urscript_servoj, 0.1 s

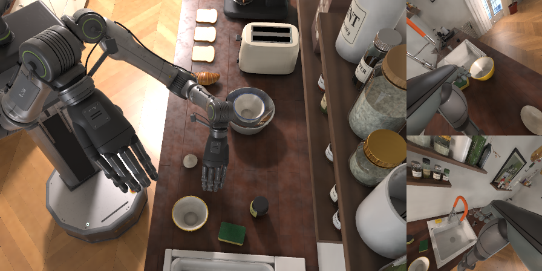R joints 119 8 34 13 -107 33, 755 37 766, 9 11 -99, 99 -10 8, 114, tips 18 -13 147, 25 124 148, 5 125 149, -15 125 145, -33 123 122. L joints 30 34 97 59 -92 -30, 660 336 139, 0 0 -100, -64 77 0, 114, tips 18 30 137, 25 -141 137, 5 -142 138, -15 -142 134, -34 -139 111. Torso joints 893. Camera 1125 -89 1449, -39 33 -86, 66 75 -1
servoj([2.0851, 0.1404, 0.5917, 0.2188, -1.8673, 0.5808]) # right
rq_move(0) # right
set_thumb([0.018, -0.013, 0.147]) # right
set_index([0.025, 0.124, 0.148]) # right
set_middle([0.005, 0.125, 0.149]) # right
set_ring([-0.015, 0.125, 0.145]) # right
set_little([-0.033, 0.123, 0.122]) # right
servoj([0.5212, 0.5874, 1.6847, 1.0264, -1.6042, -0.5151]) # left
rq_move(0) # left
set_thumb([0.018, 0.030, 0.137]) # left
set_index([0.025, -0.141, 0.137]) # left
set_middle([0.005, -0.142, 0.138]) # left
set_ring([-0.015, -0.142, 0.134]) # left
set_little([-0.034, -0.139, 0.111]) # left
set_torso([0.893])

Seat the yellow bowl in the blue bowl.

servoj([2.0852, 0.1403, 0.5920, 0.2195, -1.8674, 0.5818]) # right
servoj([0.5919, 0.4245, 1.6534, 0.8675, -1.6473, -0.5043]) # left
set_thumb([0.017, 0.030, 0.137]) # left
set_index([0.025, -0.142, 0.137]) # left
